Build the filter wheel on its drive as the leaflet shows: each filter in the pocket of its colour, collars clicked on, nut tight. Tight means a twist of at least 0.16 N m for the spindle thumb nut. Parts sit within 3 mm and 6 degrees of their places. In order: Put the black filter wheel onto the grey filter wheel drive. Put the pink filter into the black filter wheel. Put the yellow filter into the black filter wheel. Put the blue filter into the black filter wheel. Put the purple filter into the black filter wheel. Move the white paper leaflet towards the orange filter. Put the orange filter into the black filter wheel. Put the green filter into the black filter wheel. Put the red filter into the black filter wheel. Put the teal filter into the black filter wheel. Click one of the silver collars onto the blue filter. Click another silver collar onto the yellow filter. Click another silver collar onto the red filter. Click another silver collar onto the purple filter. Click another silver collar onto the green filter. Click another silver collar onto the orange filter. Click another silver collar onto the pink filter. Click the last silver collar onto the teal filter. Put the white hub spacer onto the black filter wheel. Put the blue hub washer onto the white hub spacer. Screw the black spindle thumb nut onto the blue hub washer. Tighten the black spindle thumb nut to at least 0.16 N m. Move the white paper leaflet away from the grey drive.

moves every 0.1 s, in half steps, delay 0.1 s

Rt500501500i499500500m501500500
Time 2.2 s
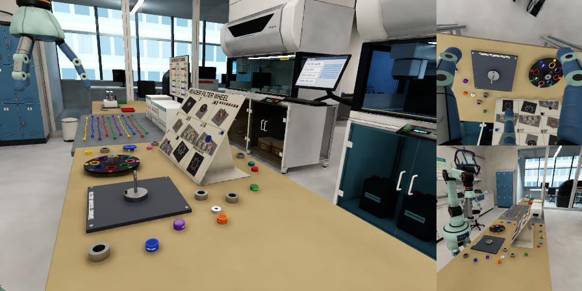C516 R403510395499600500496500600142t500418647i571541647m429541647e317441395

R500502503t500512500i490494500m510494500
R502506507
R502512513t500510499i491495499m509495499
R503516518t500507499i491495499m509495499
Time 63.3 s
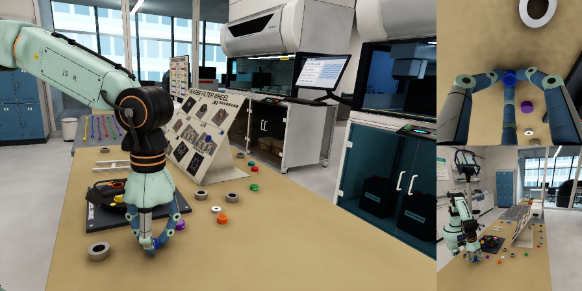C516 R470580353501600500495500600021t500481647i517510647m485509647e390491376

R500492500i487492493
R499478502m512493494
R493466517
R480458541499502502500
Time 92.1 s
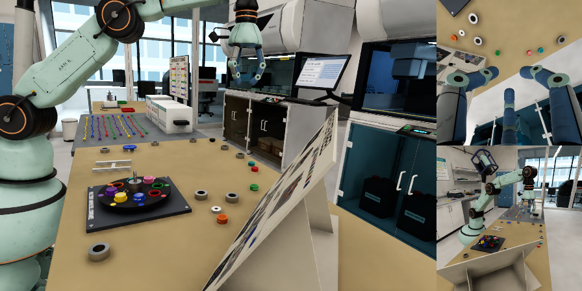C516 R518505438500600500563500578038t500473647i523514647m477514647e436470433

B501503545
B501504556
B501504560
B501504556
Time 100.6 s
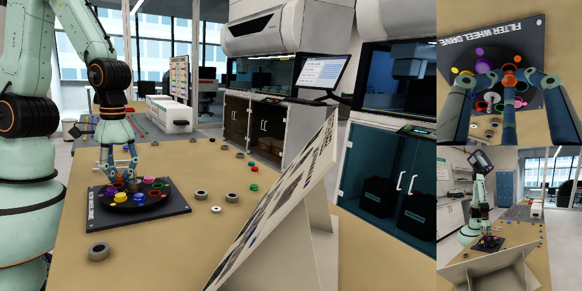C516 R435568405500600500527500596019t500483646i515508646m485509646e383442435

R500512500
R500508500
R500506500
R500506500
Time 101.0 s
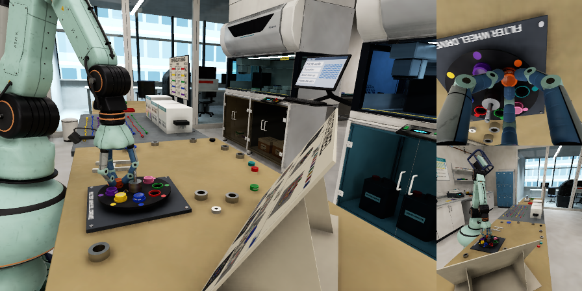C516 R435571405500600500527500596019t500483646i515508646m485509646e385442434

hold
hold
hold
Rt500506498i494496497m507496497
Rt500499500i499500500m501500500
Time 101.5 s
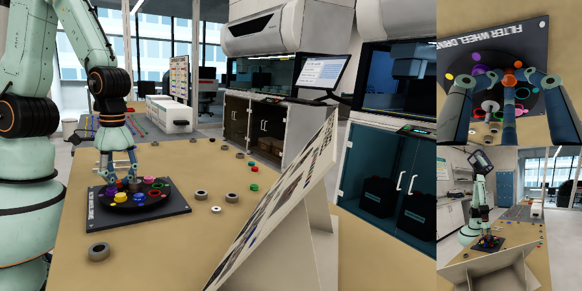C516 R435572405500600500527500596019t500483646i516508646m485509646e386443433

Rt500498500i502501500m498501500
Rt500496500i503502500m496502500
Rt500496500i504502500
Ri503502500m497502500
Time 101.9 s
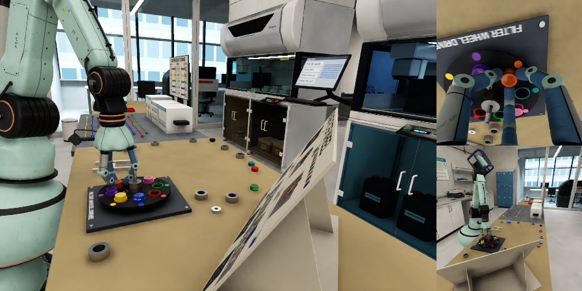C516 R435572405500600500527500596024t500480647i518510647m483510647e386443433

Rm498501500
hold
R500490500
R500472500
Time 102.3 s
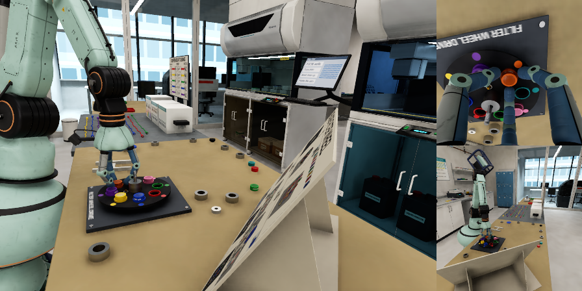C516 R435572405500600500527500596031t500477647i520511647m480512647e386443433

R510458506t500497500i503502500m497502500
R528450519
R547454531502502501500
R562466539
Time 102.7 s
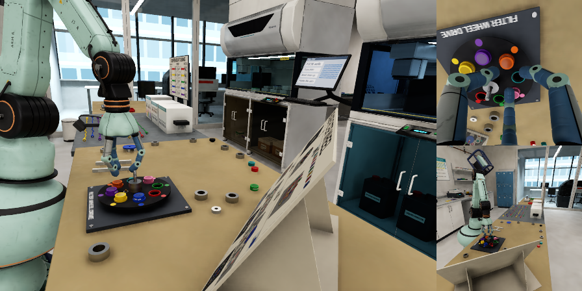C516 R439562408500600499528501596036t500474647i523513647m478513647e380442436

R573480538500504500500
R584492534
R592500525501504498500
R599506521503506500500
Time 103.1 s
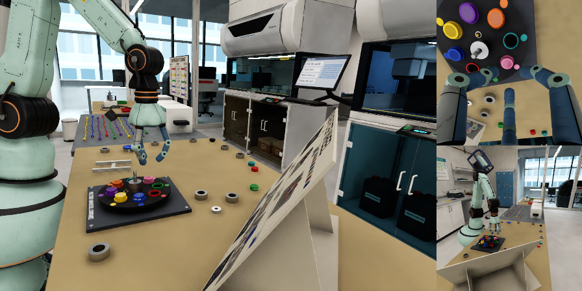C516 R456558416500600499530501595037t500474647i523513647m477514647e387443434

R605510517503506500500
R607512514501506498500
R607512512
R606514510500504497500
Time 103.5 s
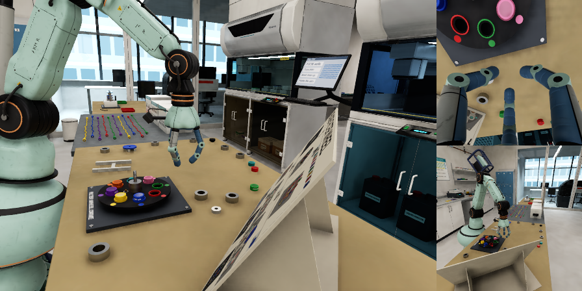C516 R479560419499600500534501594037t500474647i523513647m477514647e406449432

R604514509500506497500
R608514507501506498500
R608516507501506498500
R607518506
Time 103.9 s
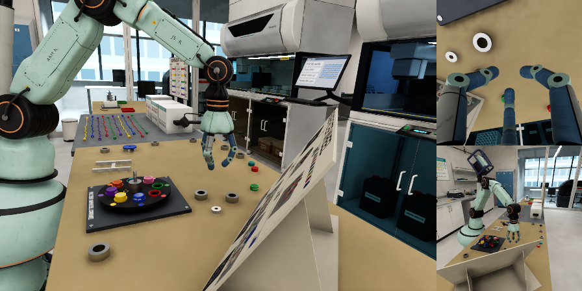C516 R502563421499600500538501592037t500474647i523513647m477514647e424459431

R602518505500504497500
R590516504
R572512502
R551508500
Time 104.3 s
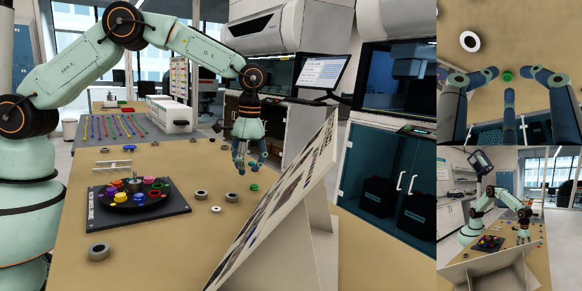C516 R524567422499600499540501592037t500474647i523513647m477514647e440475430

R530504500501502498500
R513502501
hold
hold
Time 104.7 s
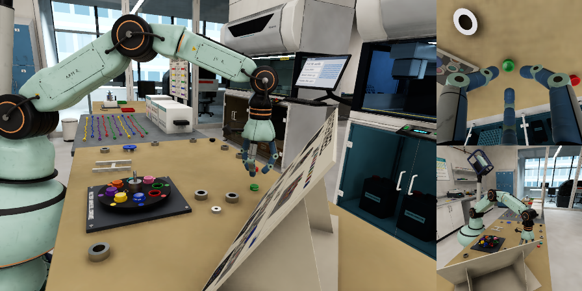C516 R529567423499600500541500591037t500474647i523513647m477514647e446482429

hold
R501516498
R501534498
R500544500
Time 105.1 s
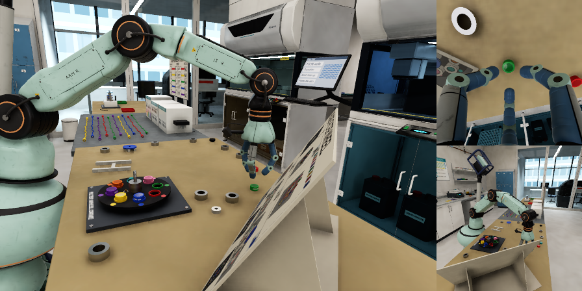C516 R529570422499600500541500591037t500474647i523513647m477514647e446482429

R500546500500500497500
R500540500
R500528500
R500514500
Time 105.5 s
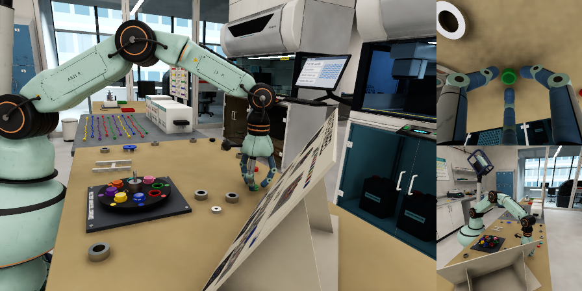C516 R529579422500600500541500591037t500474647i523513647m477514647e448485429

R500504500
hold
Rt500506500i495498500m505497500
hold
Rt500506500i495497500m505497500
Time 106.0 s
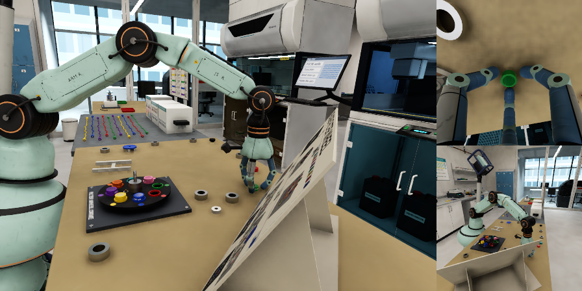C516 R529580422500600500541500591035t500475647i523513647m478513647e448486429

Rt500506500i496497500m505497500
Rt500506500i496497500m505497500
Rt500506500i495497500m505497500
Rt500503498i497498498m504497498
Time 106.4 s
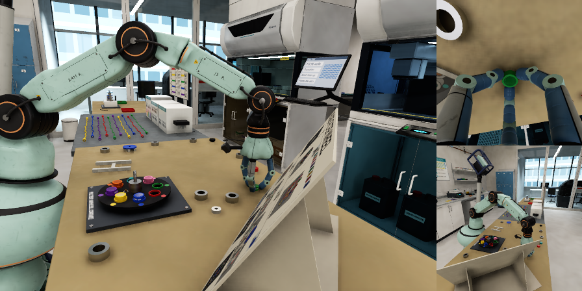C516 R529580422500600500541500591022t500482647i517510647m484510647e448486429

Rt500507496i492495495m509494495
Rt500510494i487493492m514491491
Rt500512495i486492493m514491492
R500496500t500511495
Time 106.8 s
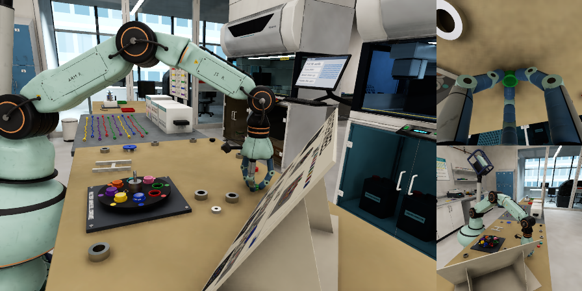C516 R529580422500600500541500591020t500483647i516509646m485509647e448486429

R496482499
R487468497
R458462490
R429462483500502500500
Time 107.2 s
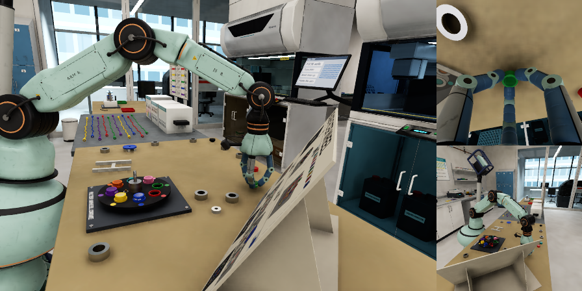C516 R528576422501600500541500591019t500484647i516509646m485509647e447483429

R408470478500506500500
R398480474500508503500
R395484474500506503500
R395486474499506502500
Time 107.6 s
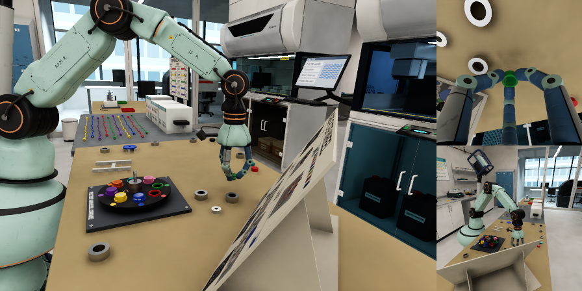C516 R509570418501600500544499590019t500484647i516509646m485509647e433466429

R392486474499508502500
R393486473500508503500
R395488474500506503500
R395490474500506503500
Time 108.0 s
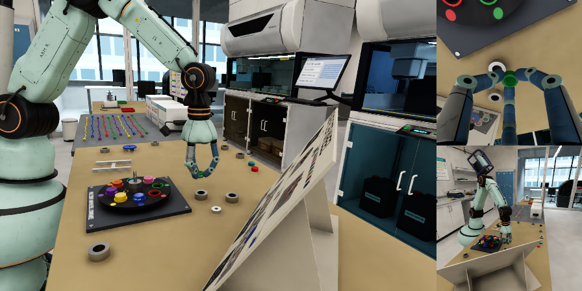C516 R486567412501600500549499587019t500484647i516509646m485509647e416454429

R404496476500506503500
R419506480
R447520488
R476528494
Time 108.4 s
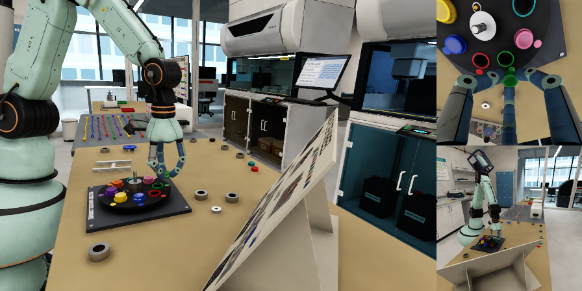C516 R465566407501600501552499585019t500484647i516509646m485509647e402447430

R491520498
R498506499
hold
hold
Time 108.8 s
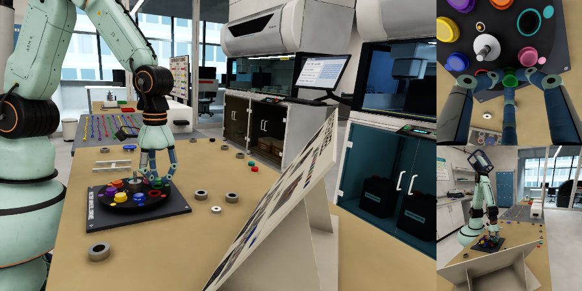C516 R461570406500600500552500585019t500484647i516509646m485509647e403447430

R501502498
R501506496
R500506497
R500506500
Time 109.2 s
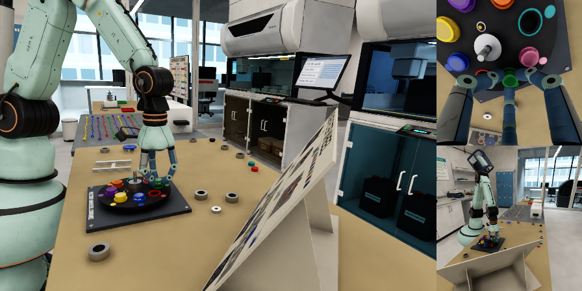C516 R461571406500600500552500585019t500484647i516509646m485509647e403447429

R500506500
R500504500
R500502500
hold
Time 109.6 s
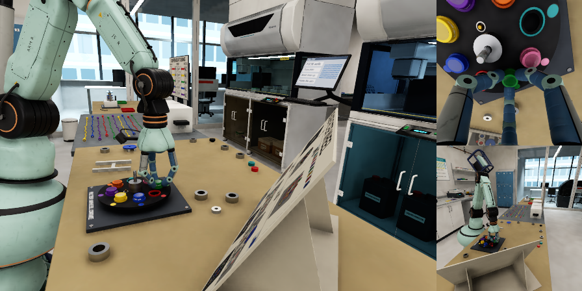C516 R461572406500600500552500585019t500484647i516509646m485509647e404448429

hold
Rt500508496i490495495m511494494
Rt500503499i496498499m504498499
Rt500499500i501500500m499500500
Rt500497500i503501500m497501500
Rt500495500i504502500m496502500
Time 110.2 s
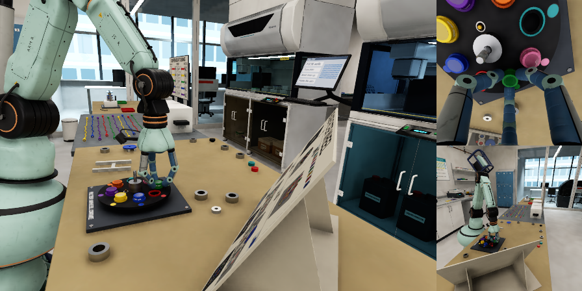C516 R461572406500600500552500585022t500482647i517510647m483510647e404448429

Rt500494500i505503500m496502500
Rt500496500i502502500
hold
R500498500i499500500m500500499
R500482500
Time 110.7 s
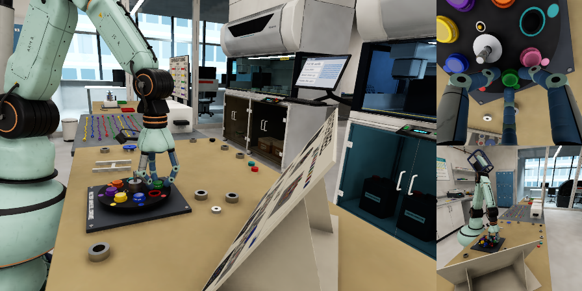C516 R461572406500600500552500585032t500476647i521512646m479512647e404448429

R503466503t500497500i502501500m497502500
R519462514m497502500
R539466529
R561478546
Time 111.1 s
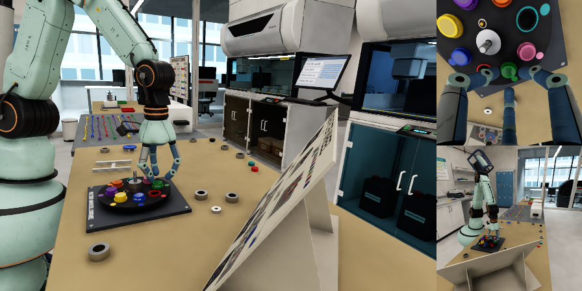C516 R463566407500600500552500585035t500474647i522513646m478513647e401447430

R580492560500498500500
R588502567
R589506565501498498500
R588506564501496498500
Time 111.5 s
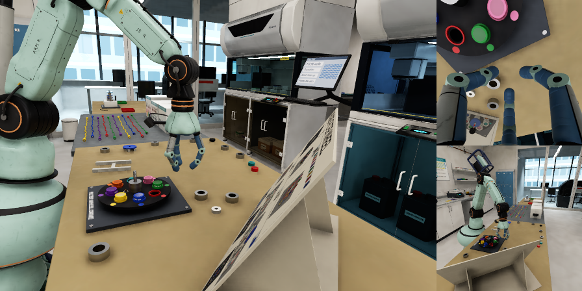C516 R479563419499600499551501586037t500473647i523513647m477513647e409450432

R588506567
R589508568501498498500
R591508566501496498500
R589506565
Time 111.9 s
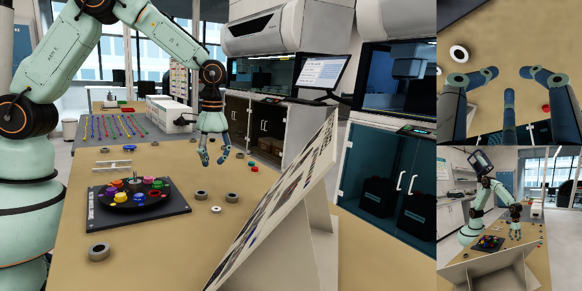C516 R499565433499600499550501587037t500473647i523513647m477513647e423459436

R589506565501498498500
R588508564501496498500
R586508565
R580508560
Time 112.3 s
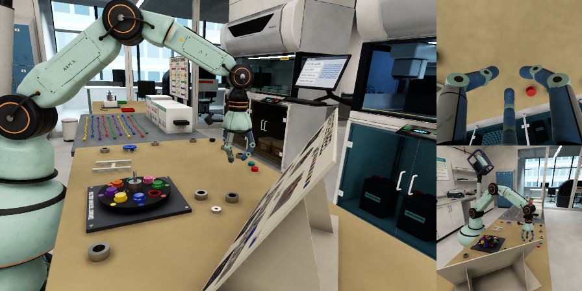C516 R518566447499600499547501588037t500473647i523513647m477513647e437473441

R570506551501498498500
R552504538
R534504525
R518502513
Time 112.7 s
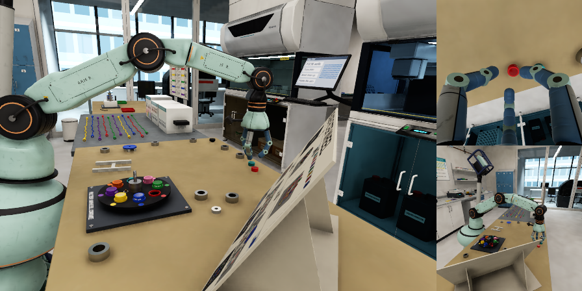C516 R533567459499600499546501589037t500473647i523513647m477514647e449491445

hold
hold
hold
hold
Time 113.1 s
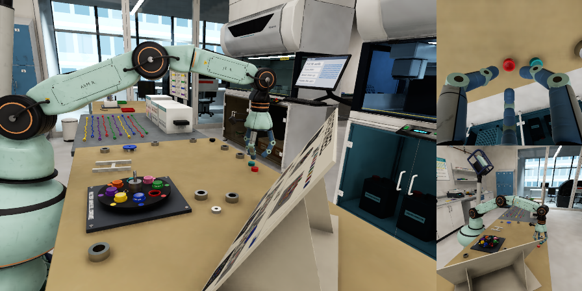C516 R536567461500600500546500589037t500473647i523513647m477514647e451495446

R501516498
R501534498
R500544500
R502546501
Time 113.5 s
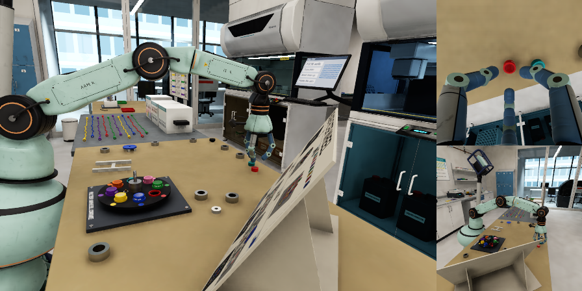C516 R536571460500600500546500589037t500473647i523513647m477514647e451496446

R500540500
R500528500
R500514500
hold
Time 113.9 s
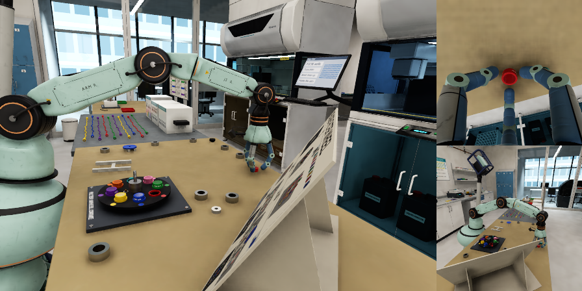C516 R536579460500600500546500589037t500473647i523513647m477514647e452498446

hold
Rt500506500i496498500m504497500
hold
Rt500506500i496498500m504498500
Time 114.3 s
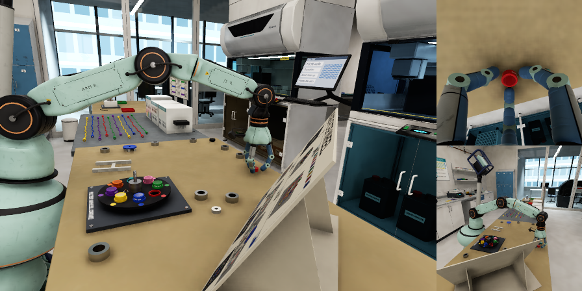C516 R536580460500600500546500589033t500476647i521512647m479512647e452498446

Rt500506500i496497500m504498500
Rt500506500i496497500m504498500
Rt500506500i496497500m504498500
Rt500501500i499500500m501500500
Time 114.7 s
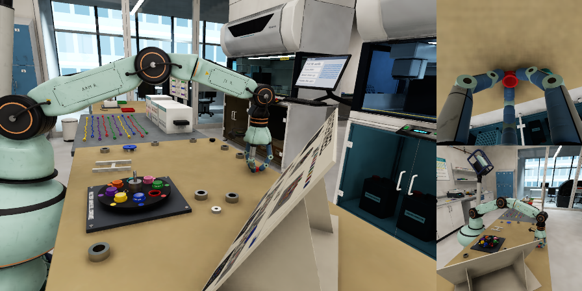C516 R536580460500600500546500589022t500483647i517510647m483510647e452498446

Rt500505497i494497497m506496497
Rt500509495i489493494m511493494
Rt500511494i486491492m514491492
R500498500
R498484499m513492493
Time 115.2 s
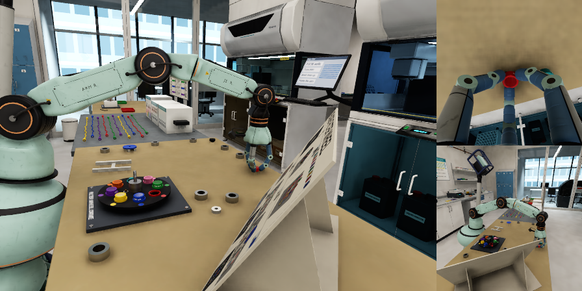C516 R536580460500600500546500589019t500485646i516509646m484509646e452498446

R492468493
R473464476
R452466458
R435474443500498500500
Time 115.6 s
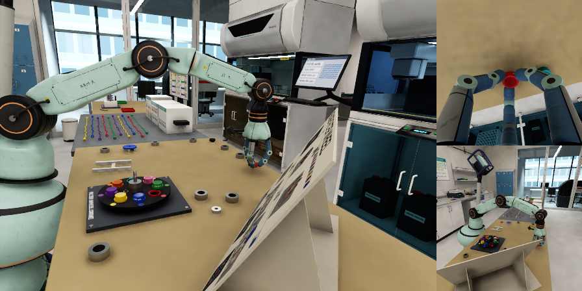C516 R533575458500600500546500589019t500485646i516509646m484509646e450492445

R428482434
R423488433500496500500
R422490431
R422490431499498502500
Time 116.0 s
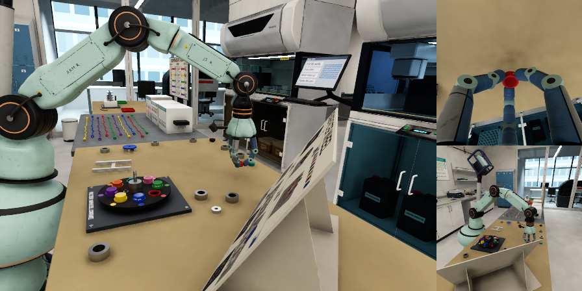C516 R518571444501600501544499590019t500485646i516509646m484509646e438473439

R425490431499498502500
R425490431499496502500
R422490431
R422490431499498502500
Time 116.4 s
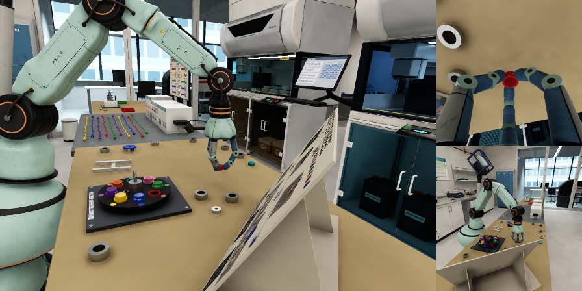C516 R501568429501600501543499590019t500485646i516509646m484509646e425461434

R423492430499496502500
R423492430
R423490430499498502500
R425490431499498502500
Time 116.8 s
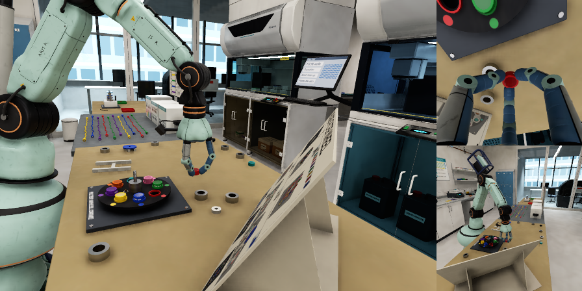C516 R483566414501600501541499591019t500485646i516509646m484509646e414452430

R425494434499496502500
R434504442t500509496i486493493m514493493
R446514450
R465522467
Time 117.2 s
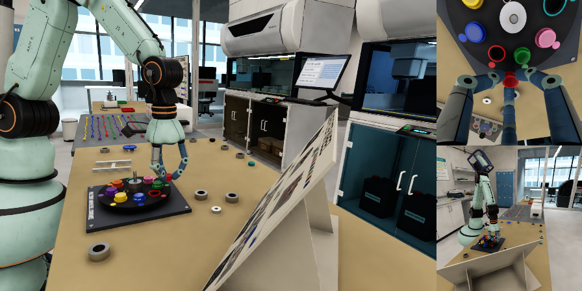C516 R467566400501600501539499592019t500485646i516509646m484509646e404448427

R483526483
R495518496
R500506500499500502500
hold
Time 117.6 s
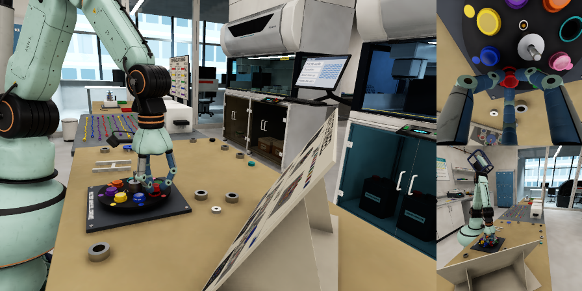C516 R462570396501600500539499592019t500485646i516509646m484510646e405448426

hold
R500502497
R498504496
R498506496
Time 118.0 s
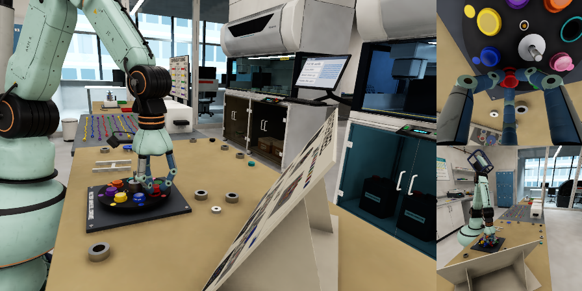C516 R462570395500600500539500592019t500485646i516509646m484510646e405448426

R498506499
R500506500
R500504500
R500502500
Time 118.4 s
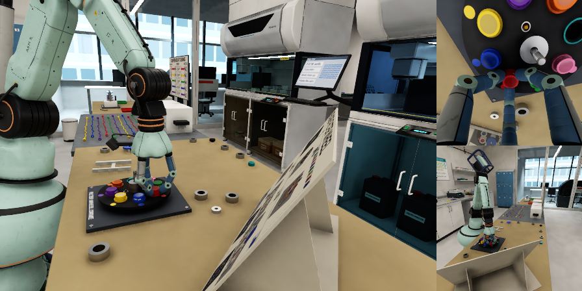C516 R461572395500600500539500592019t500485646i516509646m484510646e406449425

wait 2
Rt500505498i493496497m507496497
Rt500501500i499500500m501500500
Rt500498500i502501500m498501500
Rt500496500i503502500m497502500
Rt500496499i503502499m497502499
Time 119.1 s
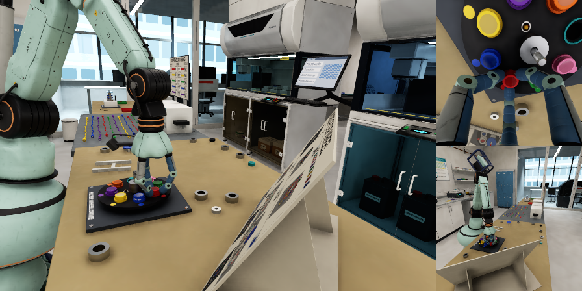C516 R461572395500600500539500592022t500484647i517510647m483510647e406449425

Rt500496500
Rt500496500i501501500m499500500
hold
R500492500
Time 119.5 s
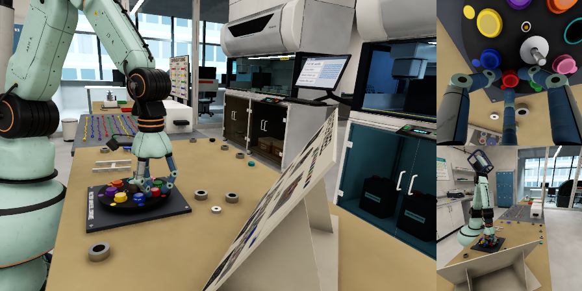C516 R461572395500600500539500592030t500478646i520512646m480512646e406449425

R500476500
R506464508t500496500i503501500m497502500
R518462521
R537472540
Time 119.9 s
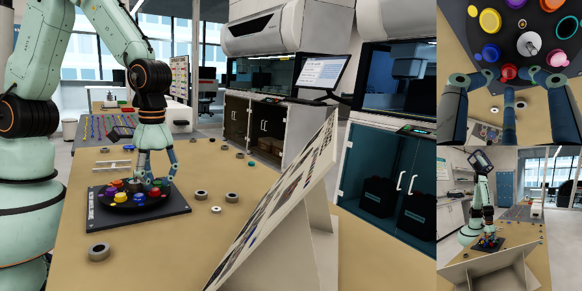C516 R462566396501600500539500592034t500475646i521512646m479512646e403447426

R556484560500498500500
R567494572
R570500578502496501500
R570504578
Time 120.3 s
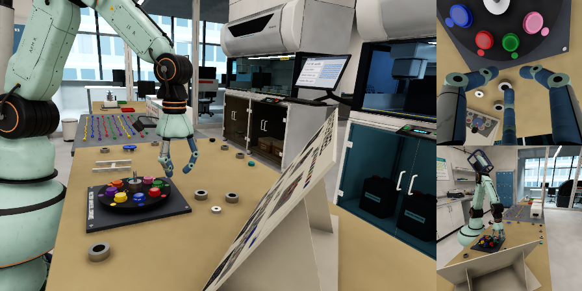C516 R475563409500600499538501593038t500473646i523513646m477513646e406449429

R569506576501496498500
R569506576501494498500
R569506576
R570506578501496498500
